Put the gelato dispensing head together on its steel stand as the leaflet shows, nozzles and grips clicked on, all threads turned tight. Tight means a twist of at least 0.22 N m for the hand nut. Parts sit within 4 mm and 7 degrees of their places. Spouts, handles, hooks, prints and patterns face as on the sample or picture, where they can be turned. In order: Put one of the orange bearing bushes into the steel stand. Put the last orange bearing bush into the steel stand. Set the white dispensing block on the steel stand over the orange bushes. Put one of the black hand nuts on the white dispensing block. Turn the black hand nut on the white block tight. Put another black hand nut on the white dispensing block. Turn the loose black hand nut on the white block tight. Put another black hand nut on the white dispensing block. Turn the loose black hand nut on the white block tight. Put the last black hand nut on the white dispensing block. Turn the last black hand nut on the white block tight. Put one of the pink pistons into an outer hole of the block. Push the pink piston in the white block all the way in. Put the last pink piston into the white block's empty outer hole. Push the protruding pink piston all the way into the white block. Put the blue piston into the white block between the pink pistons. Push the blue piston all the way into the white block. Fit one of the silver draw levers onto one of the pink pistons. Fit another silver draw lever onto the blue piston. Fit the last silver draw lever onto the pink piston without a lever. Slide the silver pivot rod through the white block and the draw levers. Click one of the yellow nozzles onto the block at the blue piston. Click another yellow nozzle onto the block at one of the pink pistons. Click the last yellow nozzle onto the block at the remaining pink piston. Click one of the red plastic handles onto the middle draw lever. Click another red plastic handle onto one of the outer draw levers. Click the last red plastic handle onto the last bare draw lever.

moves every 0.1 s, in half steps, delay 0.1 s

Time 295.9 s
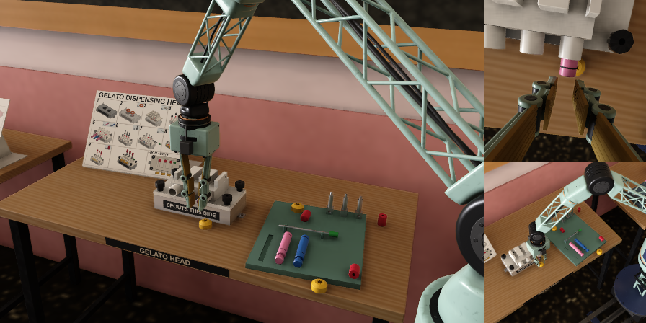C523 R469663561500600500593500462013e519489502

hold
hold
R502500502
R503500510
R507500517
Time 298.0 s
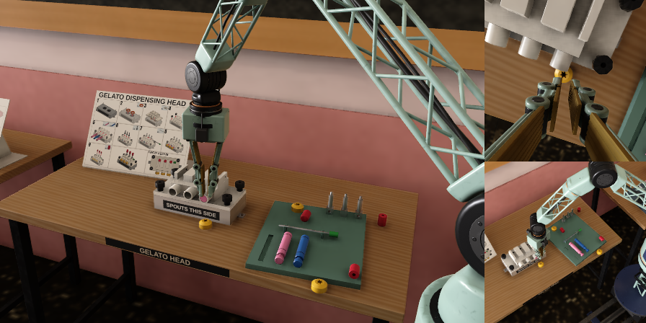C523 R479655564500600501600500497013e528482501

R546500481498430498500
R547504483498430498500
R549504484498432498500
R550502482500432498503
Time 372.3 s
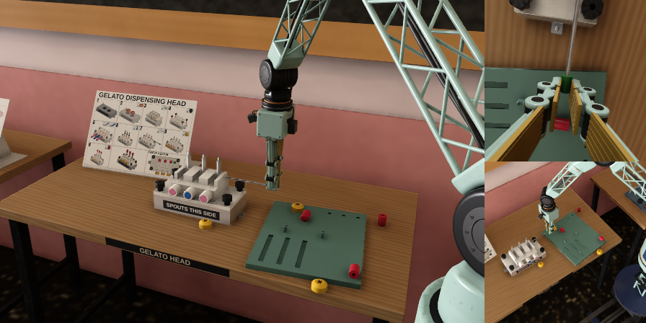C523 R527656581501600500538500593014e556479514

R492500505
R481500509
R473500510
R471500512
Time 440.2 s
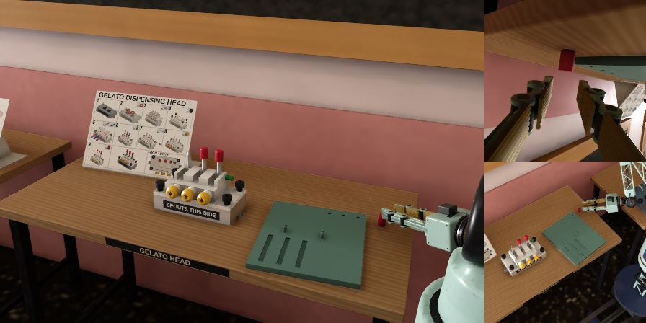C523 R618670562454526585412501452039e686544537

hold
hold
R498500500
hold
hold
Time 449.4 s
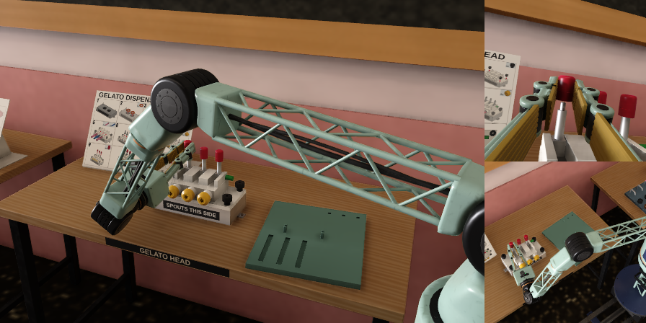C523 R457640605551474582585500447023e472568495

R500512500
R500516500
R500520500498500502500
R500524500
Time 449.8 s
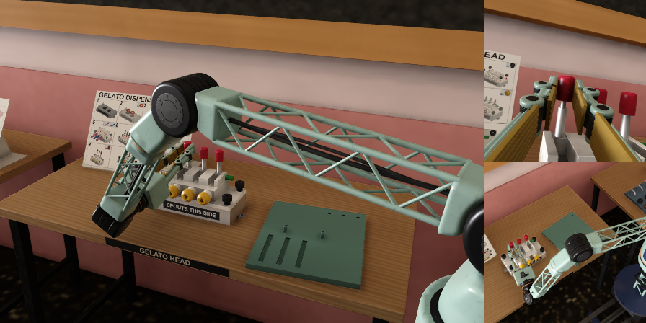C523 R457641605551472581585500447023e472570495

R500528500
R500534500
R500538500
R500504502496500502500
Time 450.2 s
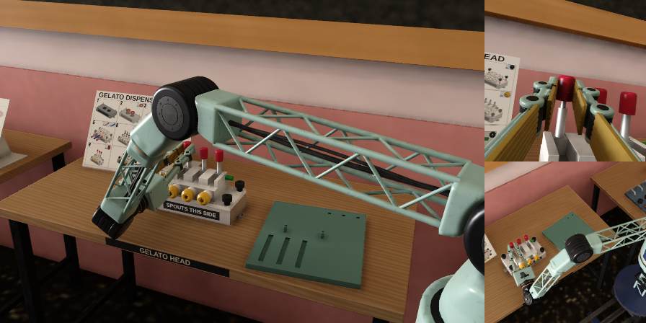C523 R457641605551471581585501447023e472573496

hold
hold
R498504498
R500504500
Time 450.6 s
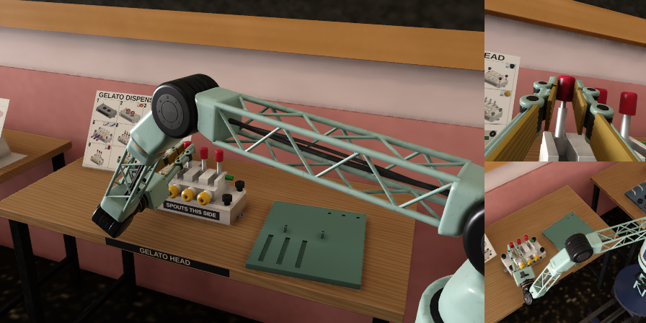C523 R456641605551473581585501447023e472570495

hold
hold
R500500500496498502500
R500496500
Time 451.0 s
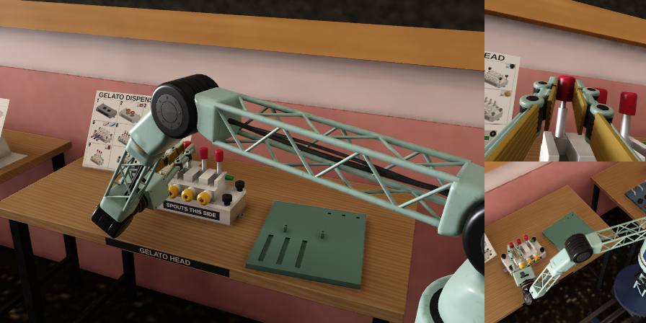C523 R457641605551472581585501447023e472569495

R502494498
R500498500500502500500
hold
hold
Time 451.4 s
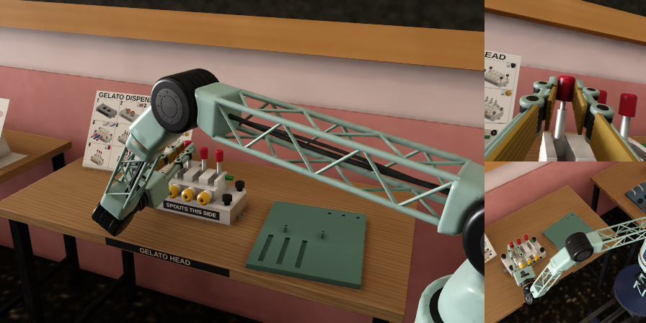C523 R457640605551474582585500447023e472568495

hold
R502504502
R502510502
R500512502
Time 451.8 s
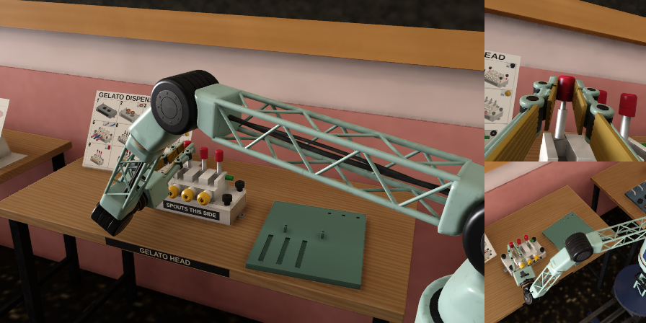C523 R457641605551474582585500447023e472569495

R500514500
R500518500
R500522500
R500528500
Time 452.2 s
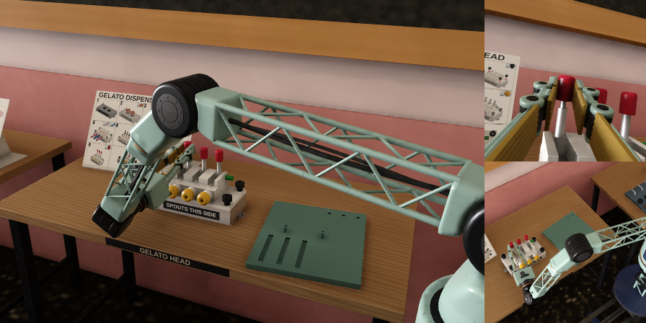C523 R457641605551472581585501447023e472571496

R500532500
R500536500
R498504502500500500500
hold
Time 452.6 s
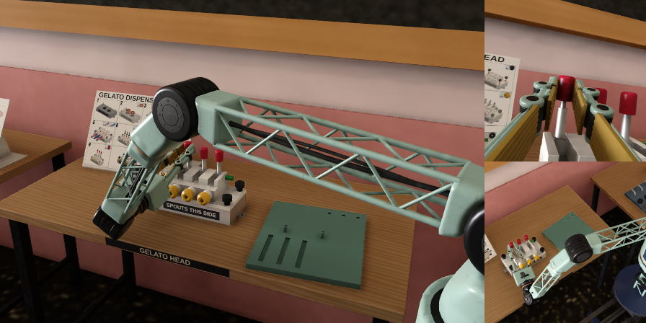C523 R457641605551470581585501447023e472573496

hold
hold
hold
hold
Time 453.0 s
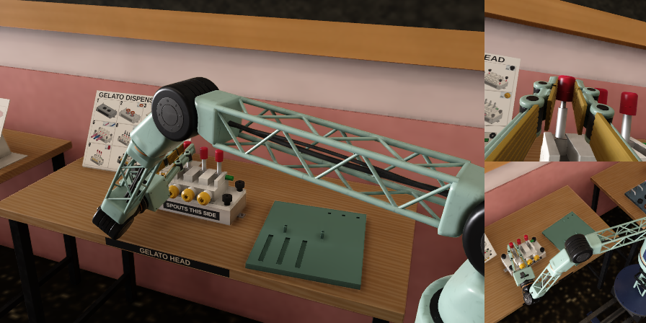C523 R457641605551470581585501447023e472572496

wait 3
R500506502
hold
hold
R500506498
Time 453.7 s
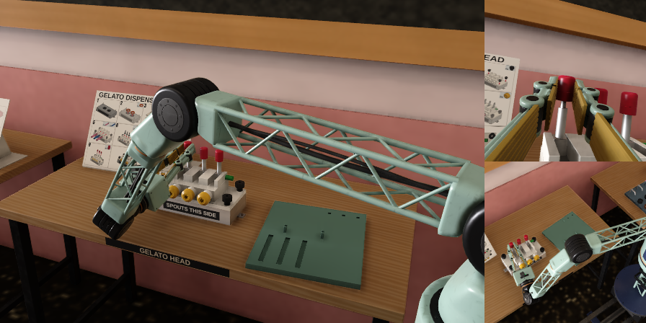C523 R457641605551470581585501447023e472572496

R498506498
hold
R496506500
R496506502
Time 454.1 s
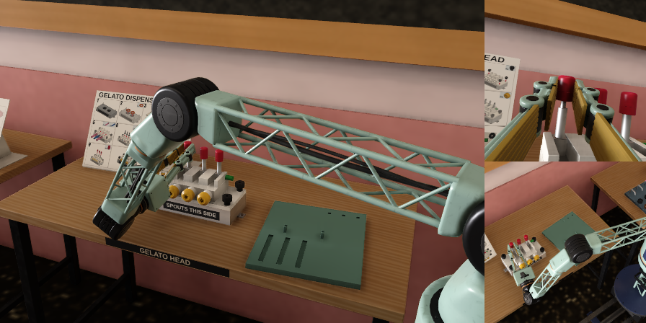C523 R457641605551470581585501447023e472572496

R496506504
hold
R500506502
R502506502
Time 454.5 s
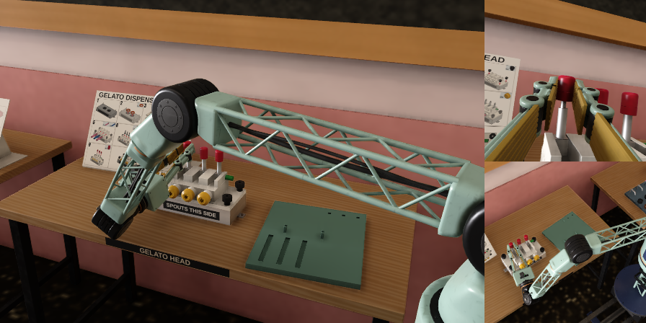C523 R456641605551470580584501446023e472573496

R504506502
hold
R502506500
R502506498
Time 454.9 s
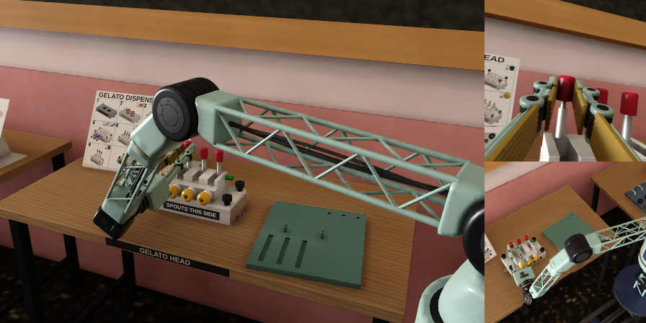C523 R457641606551470581585501447023e472572496

R500506496
hold
R500504498
R500504498
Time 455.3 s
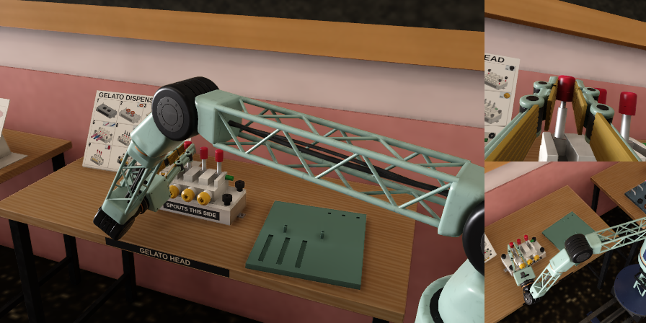C523 R457641605551470581585501447023e472572496

R496506498
hold
R496504500
R496506500
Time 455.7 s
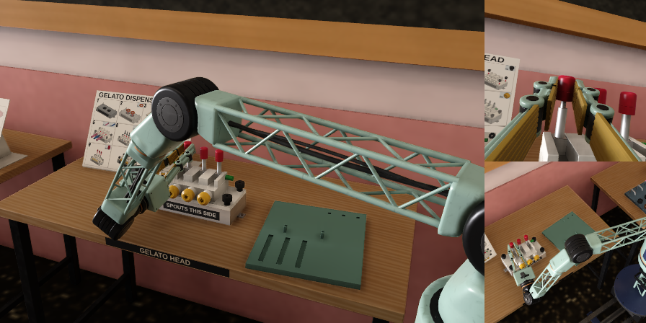C523 R457641605551470581585501447023e472572496

hold
R494506500
hold
R496506502
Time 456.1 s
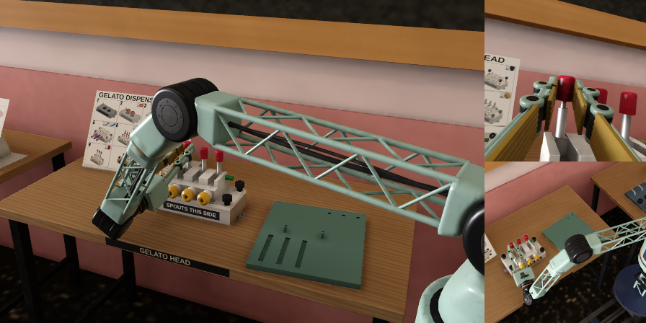C523 R456641605551470580584501447023e472573496

R498506504
hold
R498506502
R500506504
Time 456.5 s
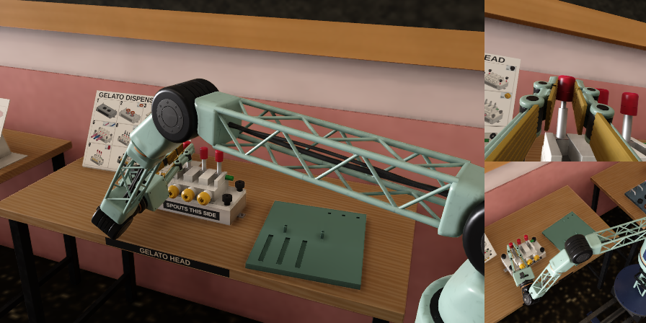C523 R456641605551470580584501446023e472573496

hold
R502506504
R502506504
R504506502
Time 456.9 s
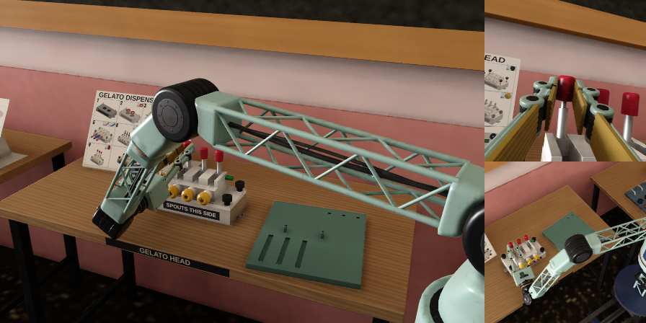C523 R456641606551470581585501447023e472573496

R504506500
hold
R500506498
R500506498
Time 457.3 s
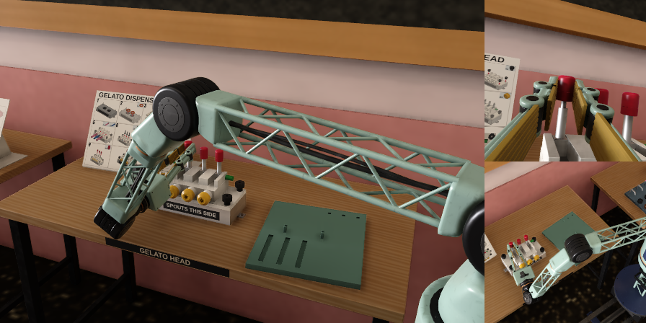C523 R457641606551470581585501447023e472572496

R502504498
R502504498
R502506498
R500506498
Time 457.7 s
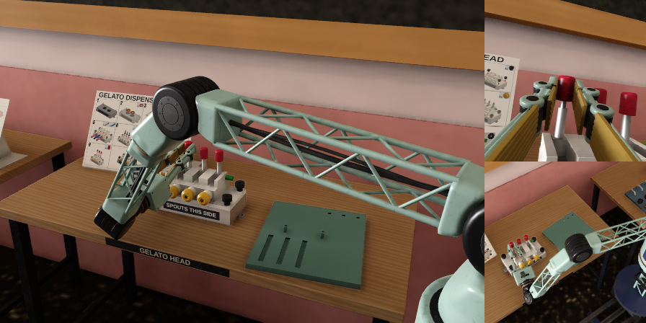C523 R457641605551470581585501447023e472572496

R500506498
hold
R500504498
R498504498
hold
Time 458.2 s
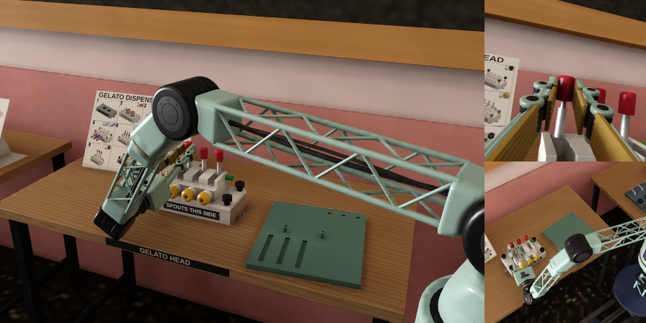C523 R457641605551470581585501447023e472571496

R496506498
R496506498498500500500
R496506498
R496506498
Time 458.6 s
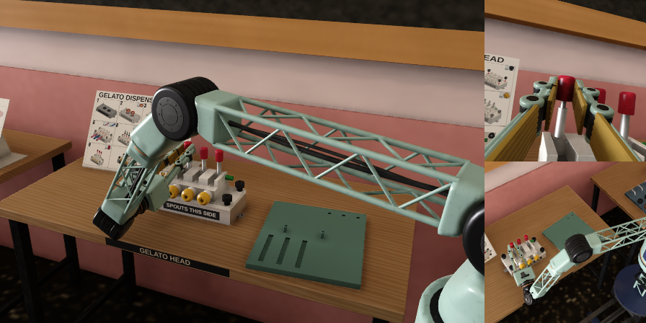C523 R457641605551470581585501447023e472572495

R496506500
hold
R496504502
hold
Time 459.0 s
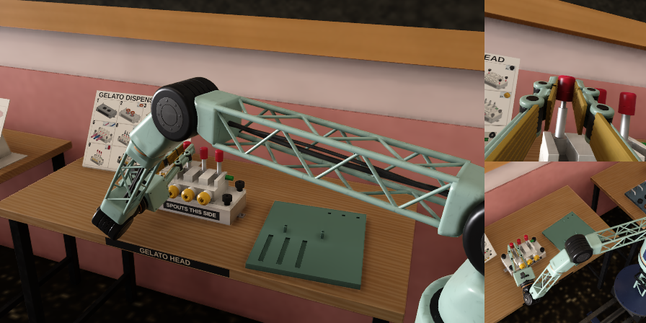C523 R456641605551470581585501447023e472572495

R496506502
R496506502
hold
R498506502
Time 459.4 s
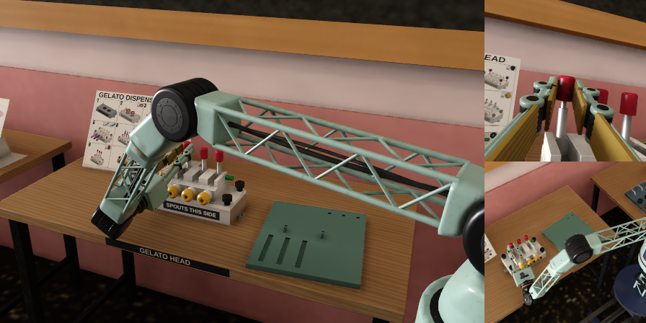C523 R456641605551470580584501446023e471573495

R500506504
R498506504
hold
R500506504
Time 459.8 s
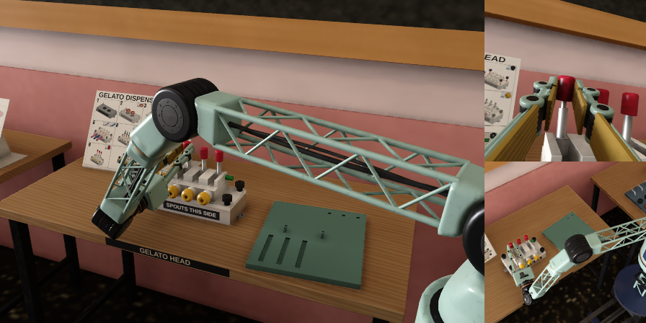C523 R456641605551470581584500446023e472573496

hold
R502506504
R502506502
R504506502
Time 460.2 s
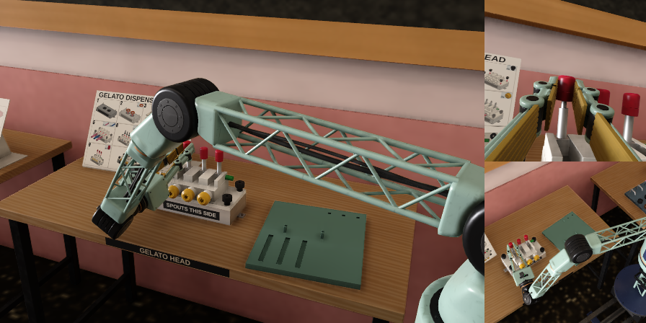C523 R456641606551470581585500447023e472572496

R504506500
hold
hold
R500504500
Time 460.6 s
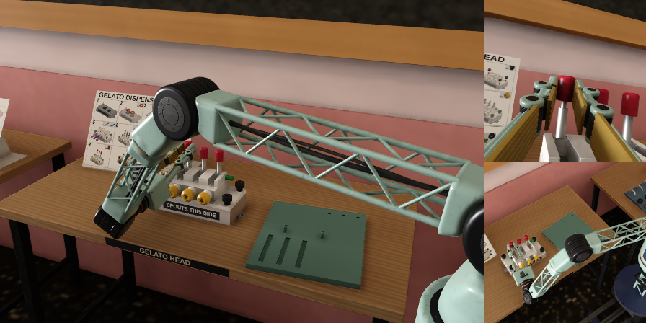C523 R457641606551470581585500447023e472572496

R502504498
R502506498
R500506498
R500506498
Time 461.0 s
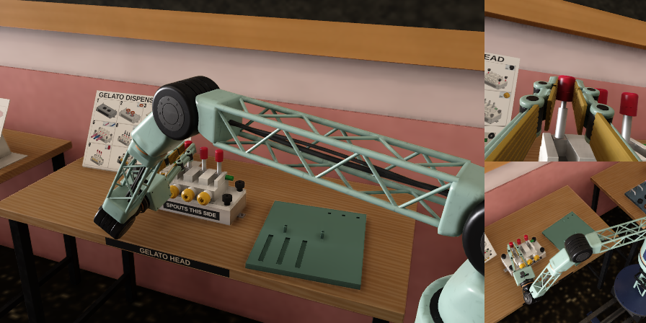C523 R457641606551470581585501447023e472572496

R502504496
hold
R500506500
R500506500
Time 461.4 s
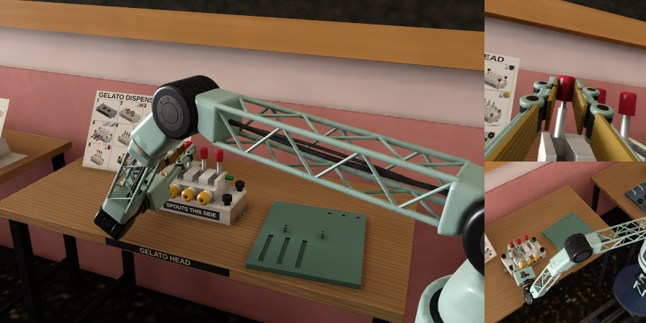C523 R457641605551471581585501447023e472571496

R500506498
R498506498
R496504498
R494506498
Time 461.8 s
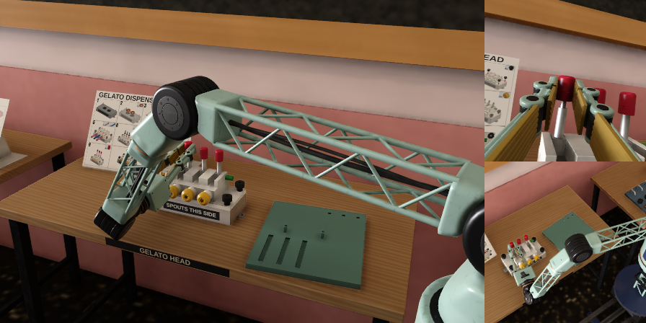C523 R457641605551470581585501447023e472571496

hold
R496504502
R496506502
R498506502
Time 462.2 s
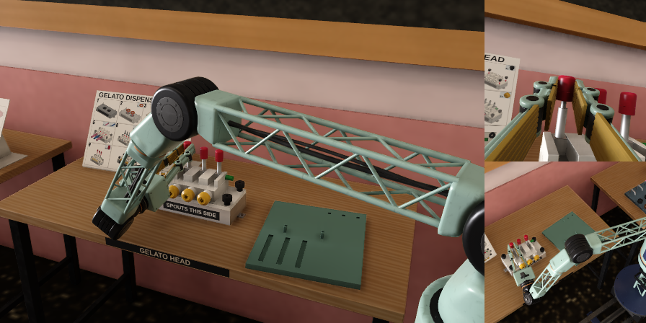C523 R457641605551470581585501447023e472572496

R500506502
hold
R500504498498502502500
R498506500
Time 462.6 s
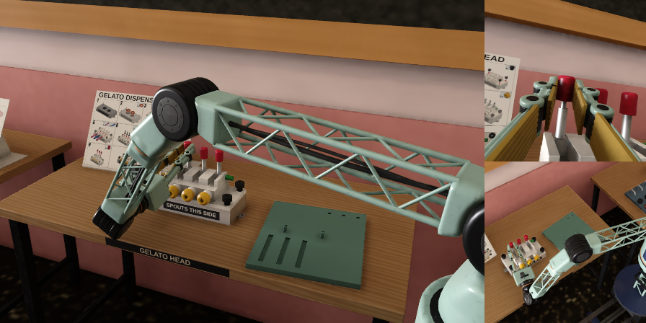C523 R457641605551470581585501447023e472572496

R498506502500498500500
R498506500500494500500
R500506500
R502506500498500502500
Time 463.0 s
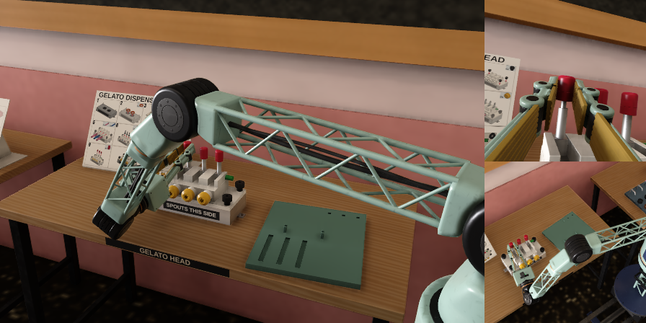C523 R457641605550470581585501448023e472571496

R500504500498506502500
hold
R498506500500504500500
R500506500500500500500
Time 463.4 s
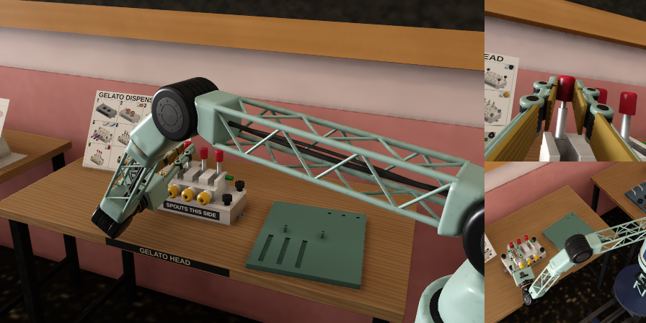C523 R457641605553471580584501445023e472573496

R500506500500496500500
R500506498498492500500
R498506498498494500500
R498504500
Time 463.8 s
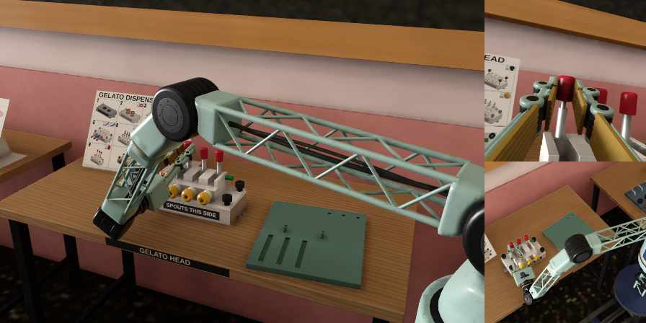C523 R457641605549470582586500448023e472571496

R498506502
R496506502
R498506500498504502500
R500506500498506502500
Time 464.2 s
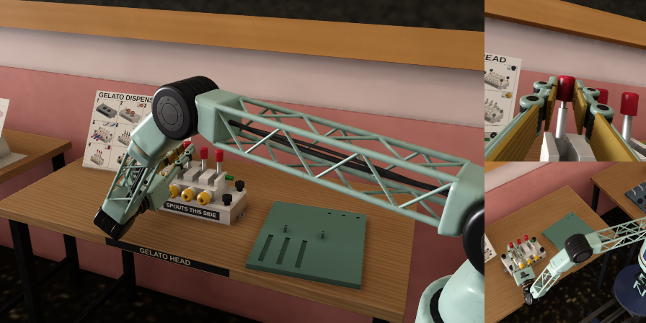C523 R456641605550470581585501448023e472572496

hold
R498506502500496500500
R500506502500492500500
R502506500
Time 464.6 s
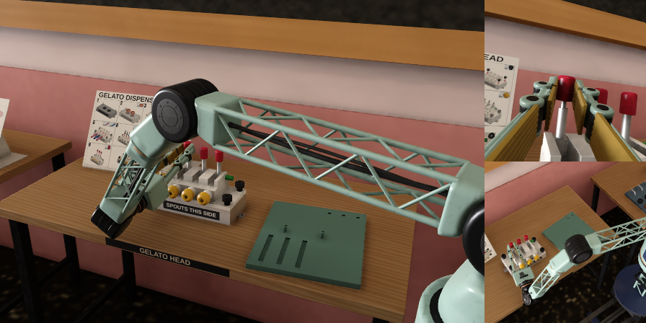C523 R456641605551470581585501447023e472572496

R504506500498502502500
R502504500498506502500
R498506500
R498506500500502500500
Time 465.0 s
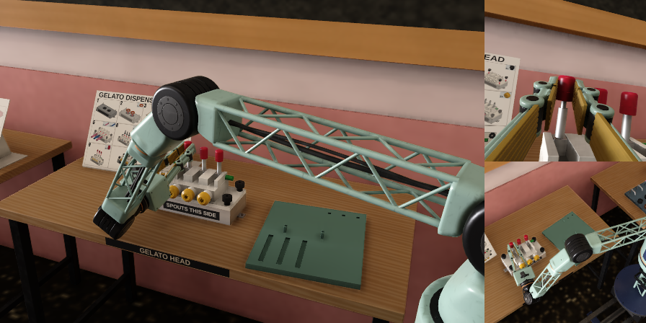C523 R457641605552471580584501446023e472572496

R502506500
R502506498498496500500
R498506498498492500500
R498504498
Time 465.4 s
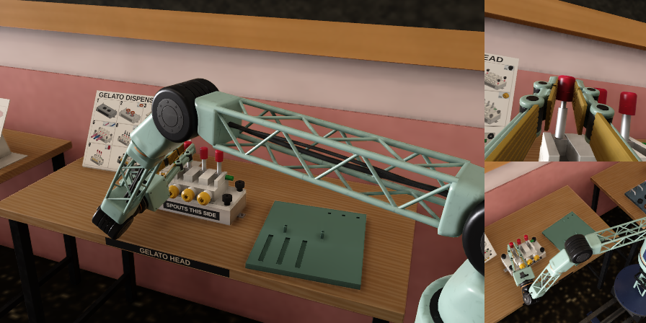C523 R457641605550470581585501447023e472571496

R498504500498502502500
R498506500
R496506500
R494506500500504500500
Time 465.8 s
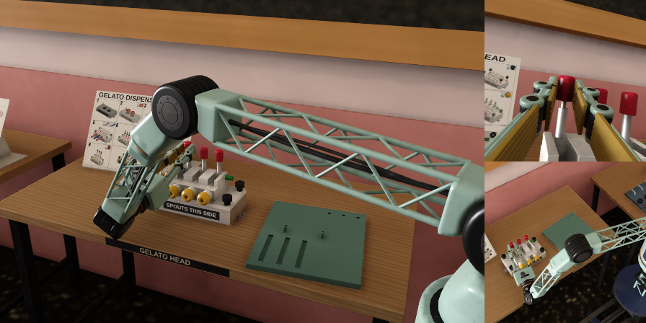C523 R457641605551471581585501447023e472572496

R496506502
R498506502
R506506500498494500500
R506506500
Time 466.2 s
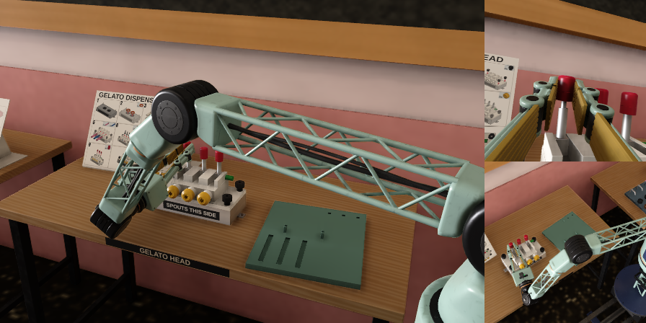C523 R456641605553470580584501445023e472573496

R504506500498496502500
R500506498498498502500
hold
R502506500
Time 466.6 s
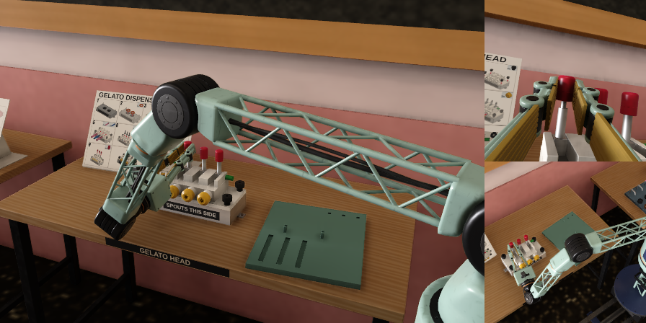C523 R457641605549471582586500449023e472570496

R502506500500506500500
R500506498500508502500
R498506496500506502500
R496506498
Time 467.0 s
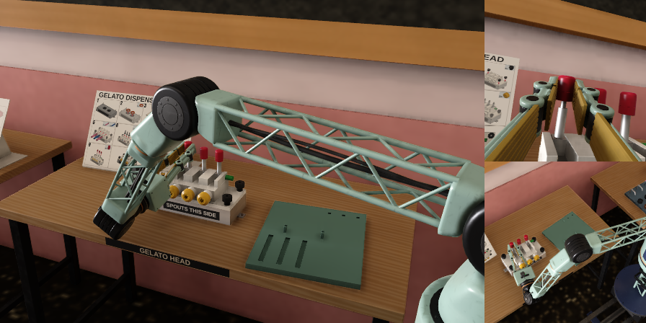C523 R457641605552470580584501446023e472572496

R496506500498494500500
R498506500498492500500
hold
R496504500498504500500
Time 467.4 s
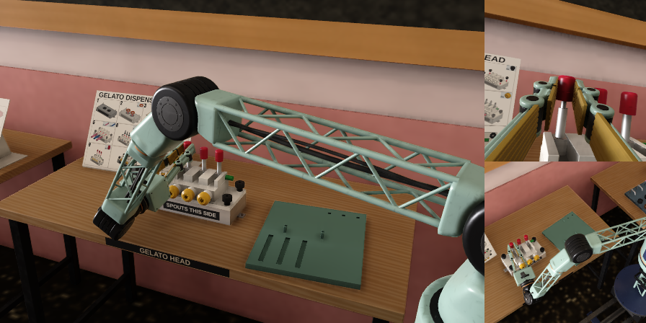C523 R457641605549470582586501449023e472571496

R494506500
R494506500500504502500
R498506502500502502500
hold
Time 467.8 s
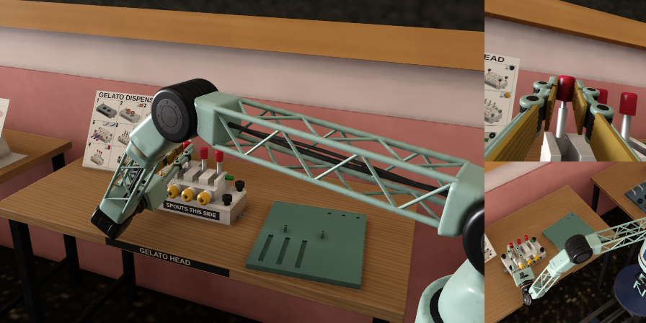C523 R456641605552470580584501445023e472573496

R500506502
R502506502498496500500
R502506500498492500500
R500506502
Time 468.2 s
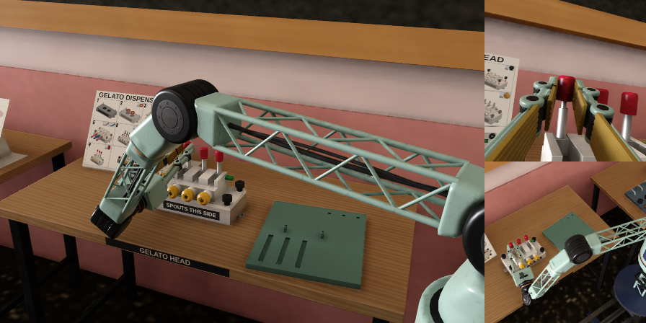C523 R456641605551470581585501447023e472572496

R500506504498502502500
R504506504
R502506500500504500500
R502506500500502500500
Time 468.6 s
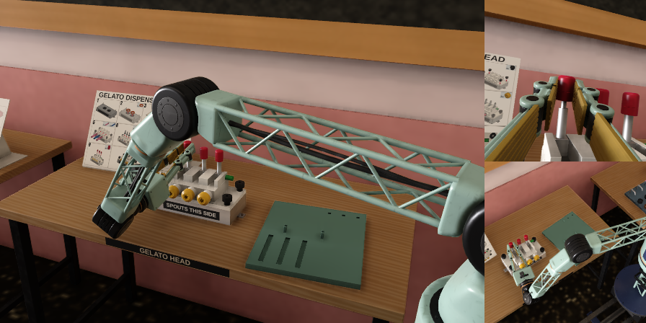C523 R457641606552471580584501446023e472573496

R500506500498502500500
R502506500498498502500
R500504498498494502500
R502506498498494500500
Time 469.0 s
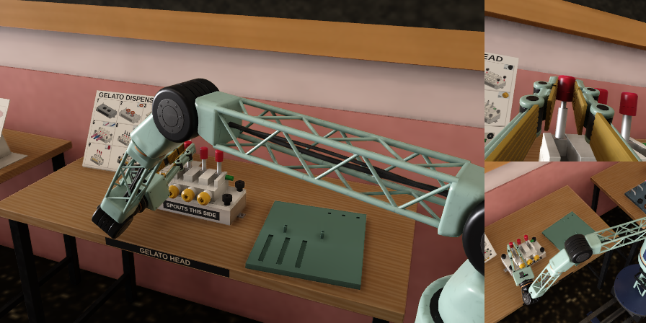C523 R457641606551470581585501447023e472571496

hold
R502506498
hold
R502506498500502502500
